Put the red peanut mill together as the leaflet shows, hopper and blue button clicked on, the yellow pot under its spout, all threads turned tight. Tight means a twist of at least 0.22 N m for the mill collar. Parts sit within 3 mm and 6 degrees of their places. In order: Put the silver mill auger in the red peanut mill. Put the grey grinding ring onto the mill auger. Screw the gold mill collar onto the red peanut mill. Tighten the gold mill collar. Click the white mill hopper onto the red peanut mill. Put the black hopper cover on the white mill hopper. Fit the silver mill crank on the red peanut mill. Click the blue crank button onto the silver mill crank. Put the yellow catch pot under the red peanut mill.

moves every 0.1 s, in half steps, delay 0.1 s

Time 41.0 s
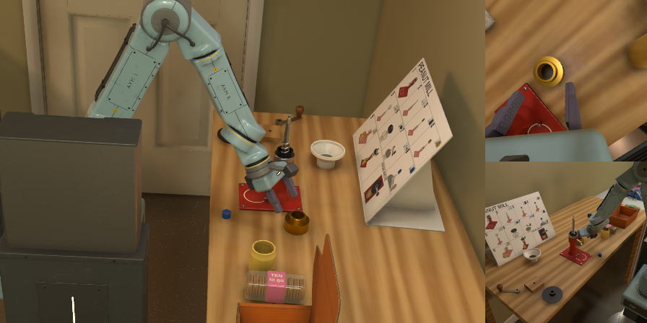C532 R544752598549582472451500413070e475642610

hold
hold
R500500500
hold
hold
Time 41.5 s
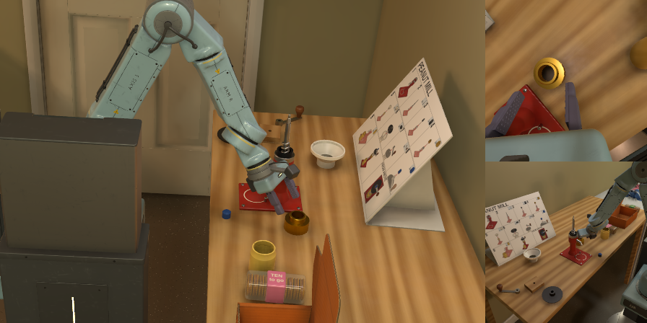C532 R545753598550582472451500413070e476643610

R511516493
R521532487
R529544480
R528544482
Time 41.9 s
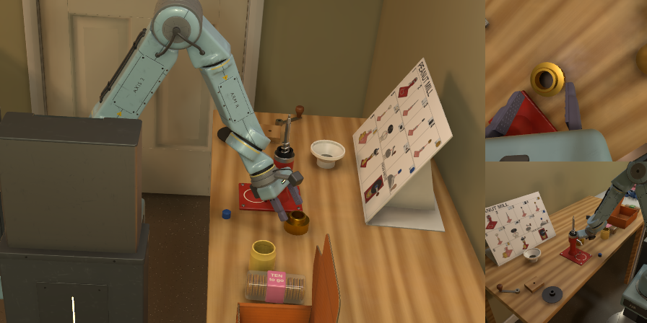C532 R547756597550582472451500413070e480645609

R523532491
R514518501
hold
hold
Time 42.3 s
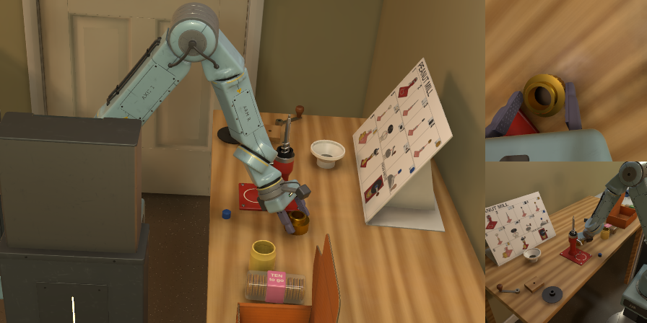C532 R552764595550582472451500413070e489650606

hold
R502500501500500500460
R502500501500500500460
R500500500500500500460
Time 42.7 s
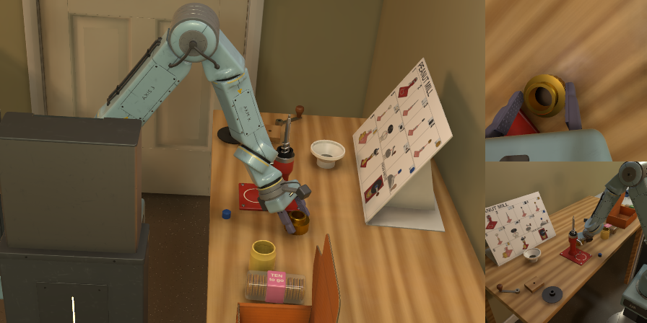C532 R552764595550582472451500413065e489650606

R500500500500500500460
R500500500500500500490
R500500500500500500490
R500500500500500500490
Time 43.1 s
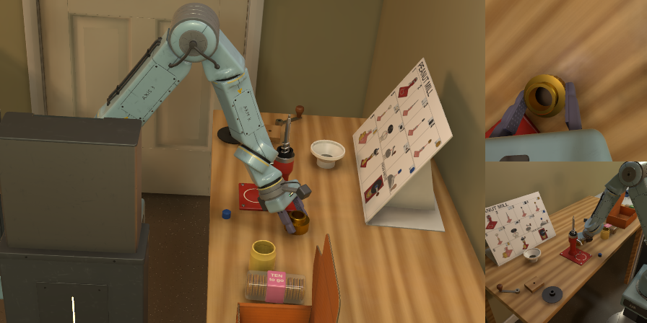C532 R552764595550582472451500413057e489650606

hold
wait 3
R491482498
R478462498
R456440500500496500500
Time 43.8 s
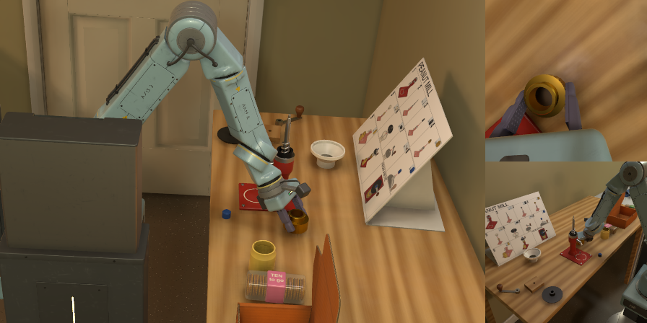C532 R551761595550582472451500413057e488649606

R439428502500494500500
R436426502501494498500
R444432505500494500500
R451436506500494500500
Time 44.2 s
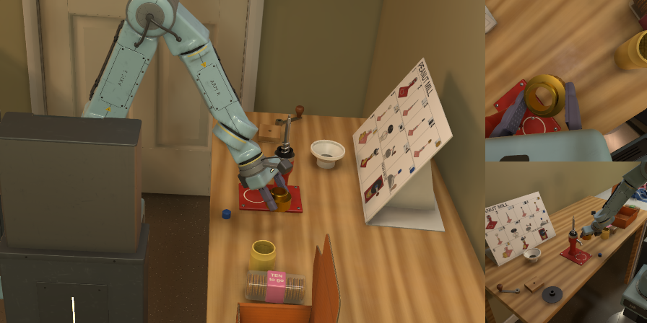C532 R539746595552582474455500411057e468639609

R458440510500494500500
R467444509500494500500
R470446511500494500500
R473440514500494500500
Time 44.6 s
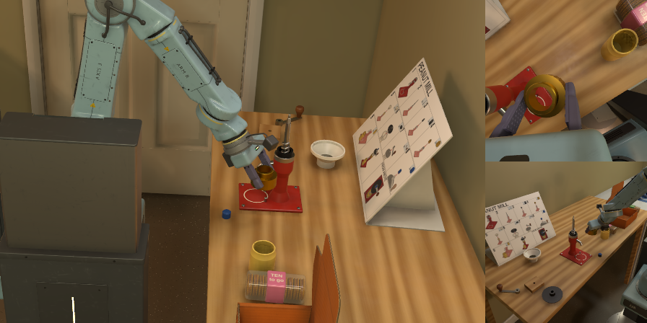C532 R531735597553582476459500409057e448635610

R478434521500494500500
R483428527500494503500
R494416536502494501500
R506408546500492500500
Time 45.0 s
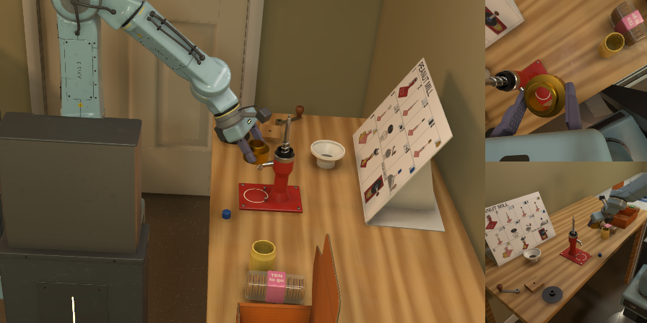C532 R525718602553582479463500407057e431634610

R528412554
R547420559500498500500
R564440561
R571464559
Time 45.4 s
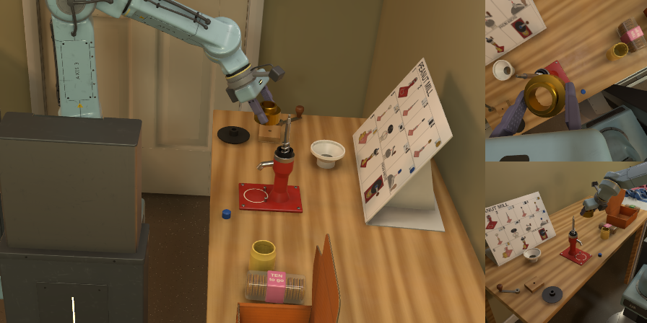C532 R531702612554582480466500406057e427634609

R564496548
R547528531
R523560513
R506586505
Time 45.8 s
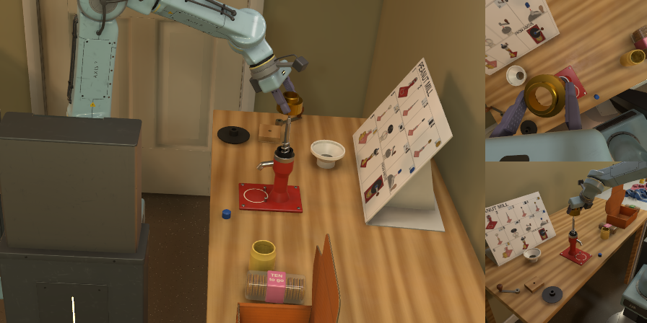C532 R544701623554582480466500406057e441634612

R500594500
R498592499
R498572499
R497544500
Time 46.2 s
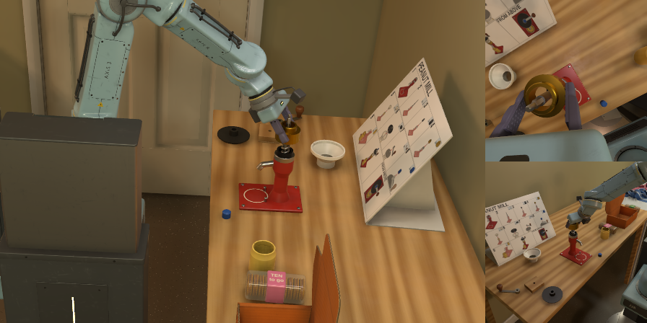C532 R545721623554582480466500406057e451635615

R497522500
hold
hold
hold
hold
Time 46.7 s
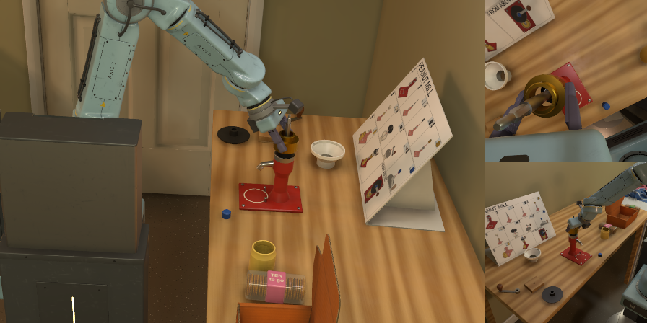C532 R545726623554582481466500406057e454636616

R500514500
R498528499
R498528499
R498520499
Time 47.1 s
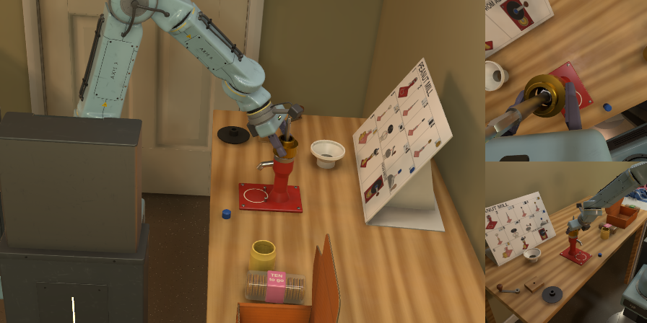C532 R545730623554582480466500406057e456636617

R500510500
hold
hold
R497502500500512500500
R493502502500530500500
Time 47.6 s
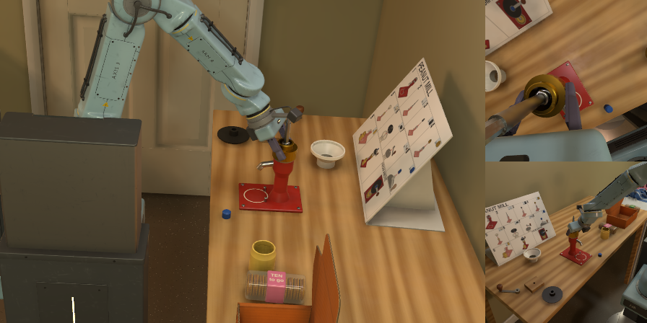C532 R544731623554582481466500406057e457637617

R488502505500558500500
R483502512500582500500
R482502516498598499500
R483502520498604499500e566528546
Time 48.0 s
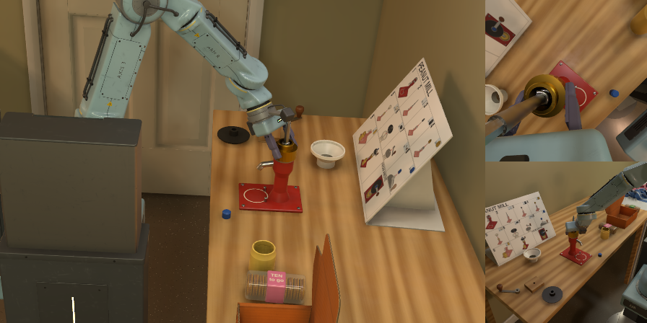C532 R542731624542582461432500427057e461638622

R488502524498608499500
R493502528498612499500
R499502530498612499500
R504502532498612499500
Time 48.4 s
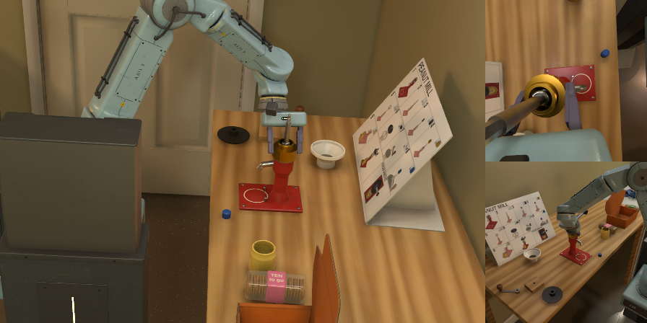C532 R538732628501582443400500499057e476645632

R511502530498610499500
R515502528498610499500
R522502523498610499500e562540491
R526502522498610499500
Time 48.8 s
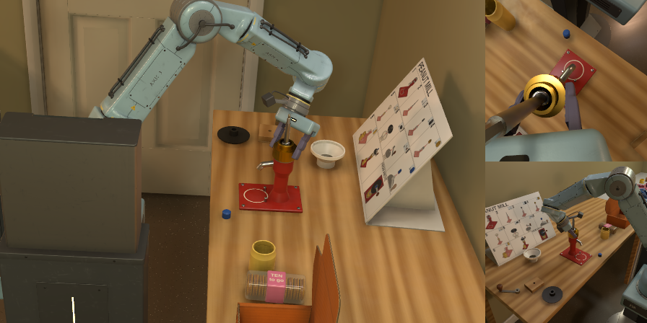C532 R540732634457582462433500574057e490655637

R530502514498610499500
R532502511498612499500
R533502504497612500500
R533502498497612500500
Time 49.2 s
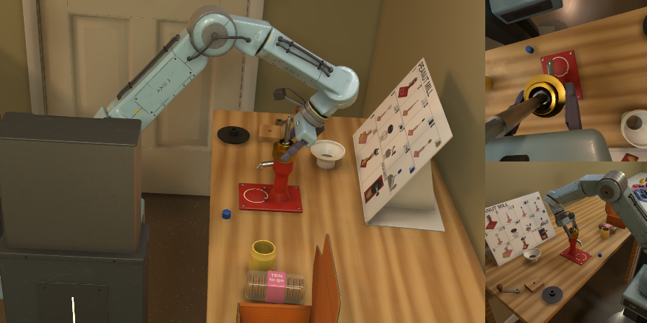C532 R545732637443582507511499599057e499660632

R530502491497612500500
R527502486499610502500
R524502481499612502500
R519500477500612500500
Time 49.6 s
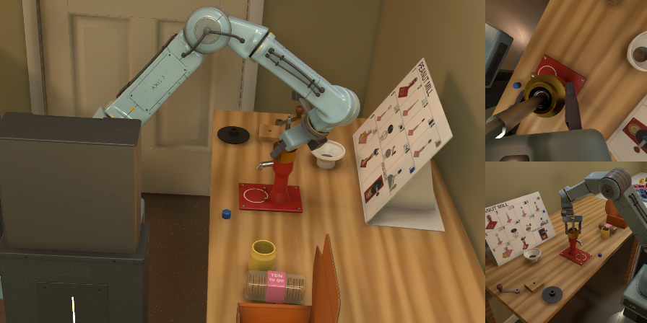C532 R550732635467582547581499558057e496657630

R513500475498612499500
R508500475498610499500
R502500476498604499500e437478551
R496500476498598499500
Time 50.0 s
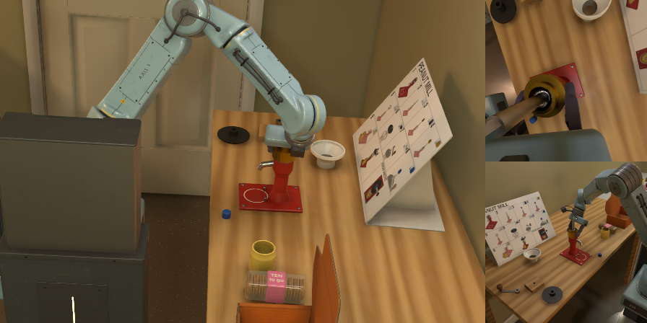C532 R553732631507582557599500488057e485651636

R494498479498594499500
R488498483498588499500
R486498486498586499500e444524596
R486498489498582499500
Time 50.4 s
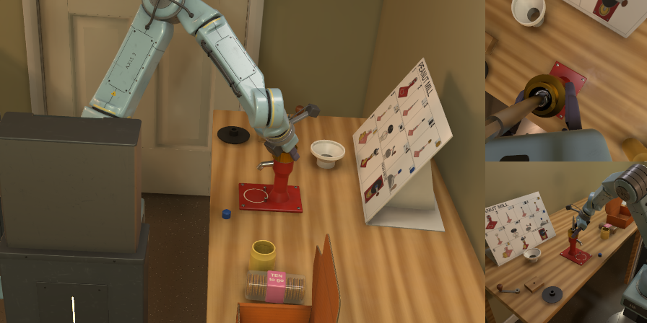C532 R551732625546582535560500420057e471649649

R484496492498578499500
R484496494498576499500
R483496499498574499500
R483496502498570499500
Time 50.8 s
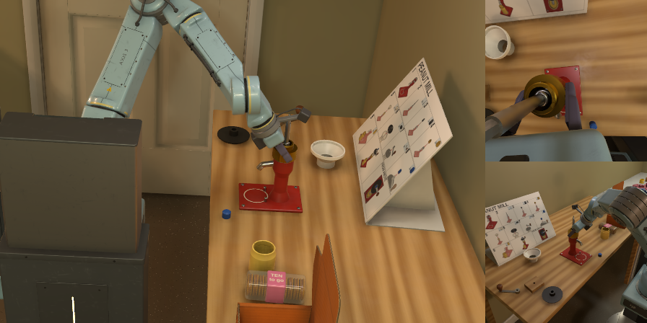C532 R547733623557582503504501400057e463661674

R485496503498564499500
R489494504498548499500
R492494504498530499500
R497494503498514499500
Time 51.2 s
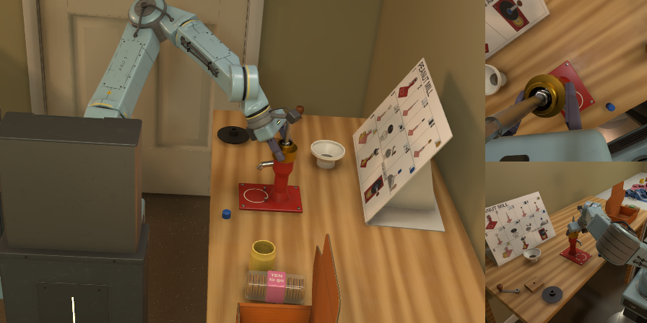C532 R544733623552582477459501409057e460680692

hold
hold
R500500500500500500500
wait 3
R500500500500500500510
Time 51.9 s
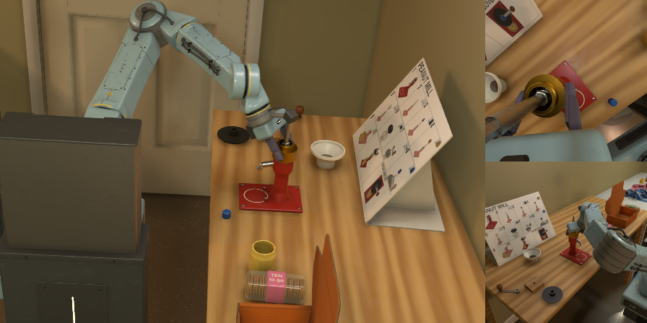C532 R543733623550582473452501412057e460684694

hold
hold
hold
hold
R501500498498492499500
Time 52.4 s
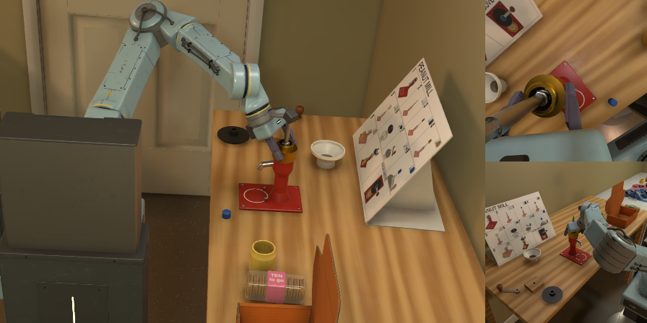C532 R543733623550582473452501412067e460684694

R504498495497478500500
R509498492499460502500
R515498494500444500500
R518500497500436500500
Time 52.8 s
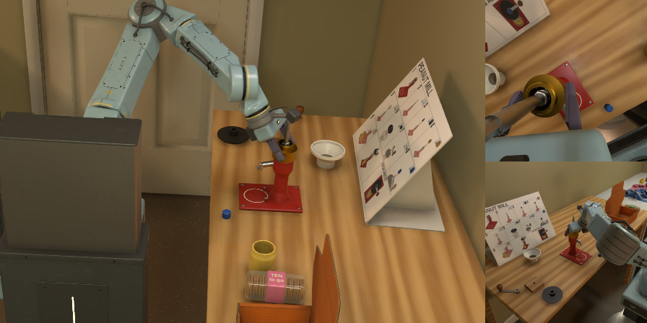C532 R544732622554582481468499405067e460676689

R522500502502428501500
R522502505502424501500
R522500508500420500500
R521500515500414500500e550462399
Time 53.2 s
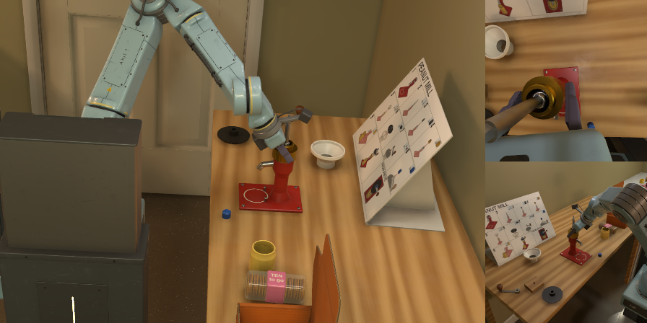C532 R549733622556582511519500402067e465655665

R520498517500410500500e566496435
R516500521500406503500e571508445
R514502524500402503500e569508435
R510502526502398501500e566510433
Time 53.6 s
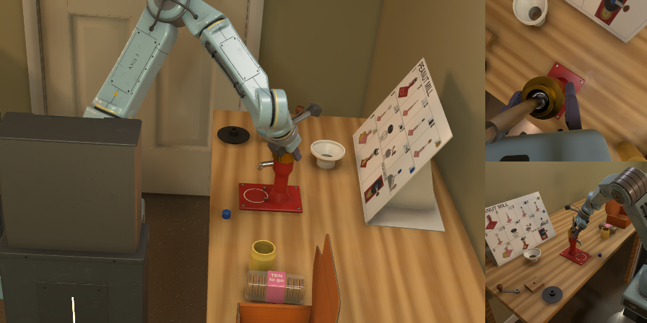C532 R553732626538582543576499435067e477651648

R504502529502394501500e566518443
R499502530500392503500
R491502529500392503500
R484502528502392501500
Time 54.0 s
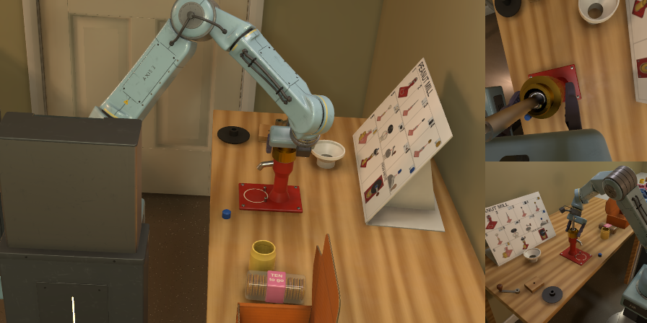C532 R554732632495582557600500509067e491655635

R480502525500390500500
R473502520500392500500
R472502515502392501500
R470502509502390501500
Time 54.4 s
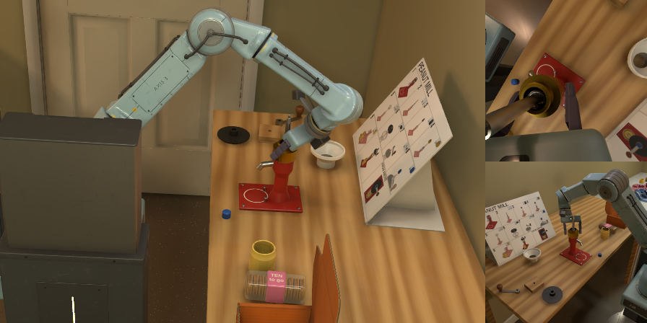C532 R550732638455582535562500579067e499659631

R469502500500390500500
R468500495500392500500
R471498489499392502500
R473500483500390500500
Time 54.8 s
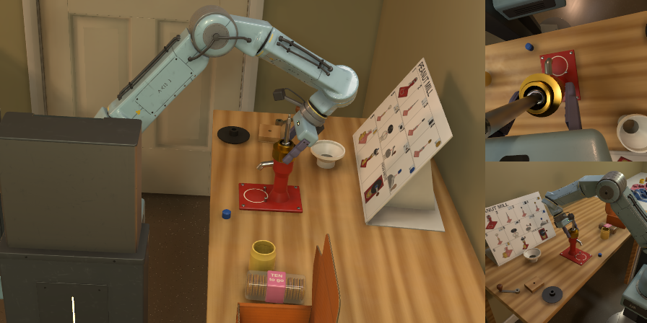C532 R543732638444582491484500599067e498659634

R477500478500390500500
R480500473500392500500
R487500471500392500500
R493498468500392500500
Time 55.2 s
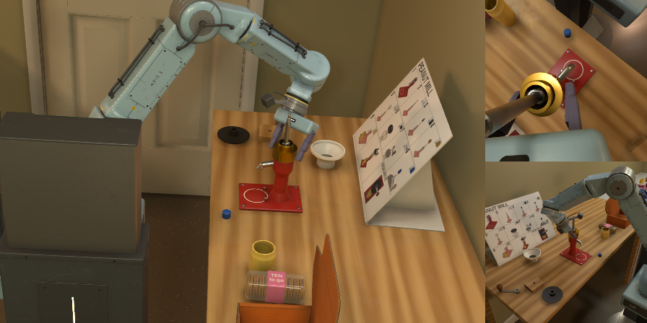C532 R538733634468582452417500555067e487652636

R500498469500392500500
R507500469501392498500
R513500469501392498500
R516500474502396501500
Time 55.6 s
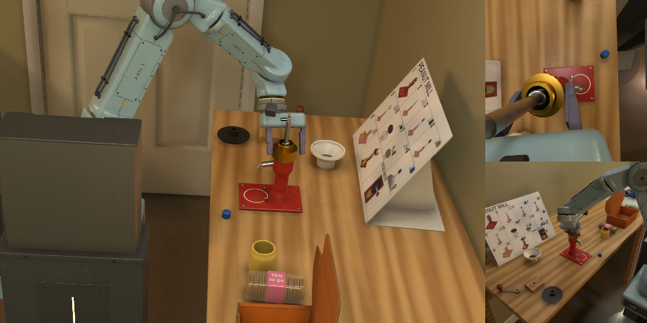C532 R538732627514582444403500476067e471643630

R521500481502400501500
R526500485503402500500
R525500489503410500500
R524500493501424498500
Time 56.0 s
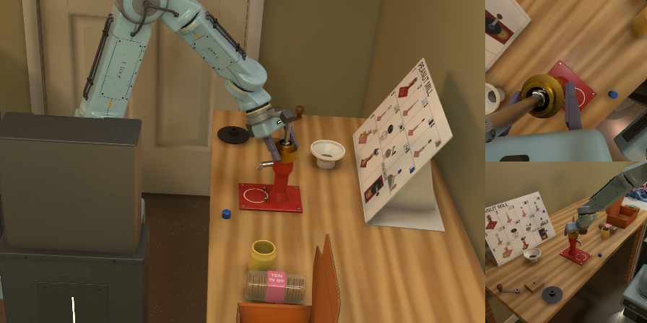C532 R543732623548582469448499415067e460637620

R518500500501448498500
R510498503501468498493
R506500505
R502500504502498501460
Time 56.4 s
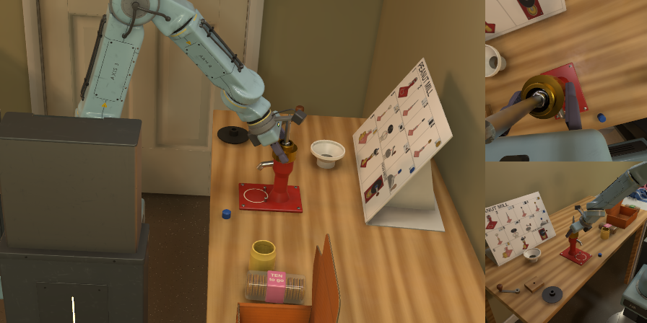C532 R546732622557582491486499401067e457636615

R502500504502500501460
R502500501500500500490
R502500501500500500490
R502500501500500500490
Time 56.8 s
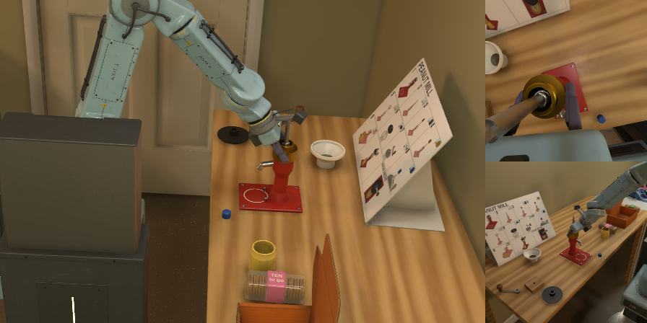C532 R546732623557582494489500401058e458636615

hold
hold
hold
R497500500500514500500
R494500501500530500500
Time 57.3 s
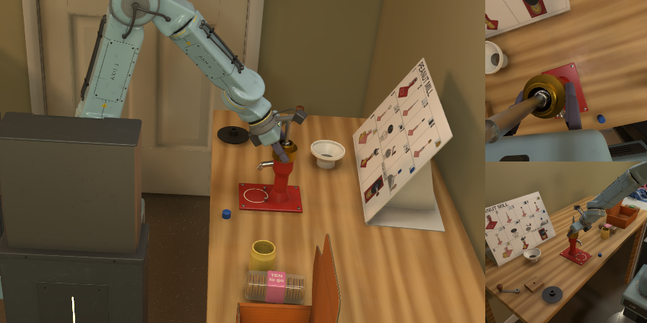C532 R546732623557582493489500401057e458636615

R487500503500554500500
R483500504498574499500
R481500510498588499500
R481500513498596499500
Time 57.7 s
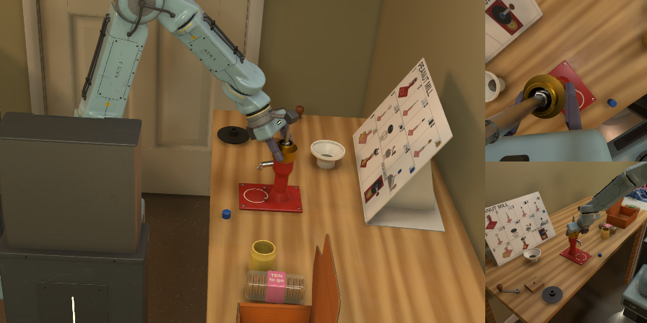C532 R543732623549582470447500415057e459637620

R483500517498604499500
R487498523498608499500e567532548
R491498526497610500500e574538546
R497498529497608500500e575542544
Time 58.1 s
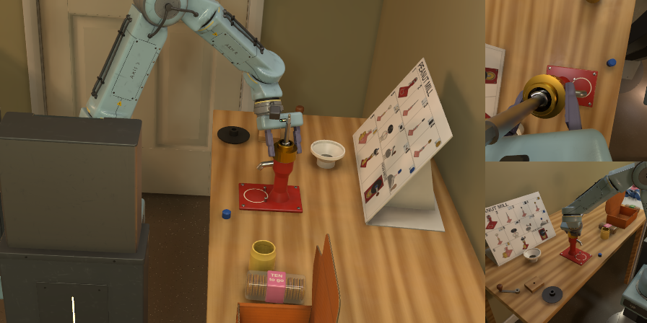C532 R539733627513582445403500478057e470642629

R501500530497610500500e575546538
R507500529497610500500
R514500527498610499500
R518500525498608499500
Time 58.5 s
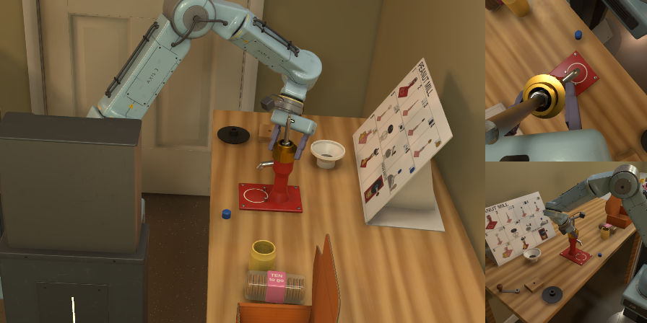C532 R538733632472582450412500548057e485651637

R523500522498610499500
R527500517498608499500
R529500511497610500500
R531500507497608500500
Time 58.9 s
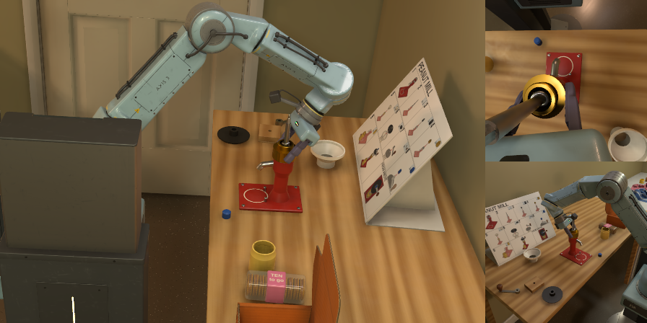C532 R543733637443582492485499599057e497659636

R531500500497610500500
R531500494497608500500
R529500490497608500500
R526500485497610500500
